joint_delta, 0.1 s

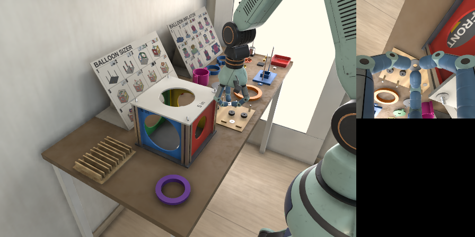R joints 27 17 123 6 33 -32, 340 -184 175, 0 -1 -100, 100 0 0, 16, tips 0 -16 132, 14 7 133, -14 8 132. Torso joints 280. Base. Camera 101 562 690, 41 -68 -60, -86 -51 0

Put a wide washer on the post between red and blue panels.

R431466504487530580485t500503498i496497497m504498497 B500500500
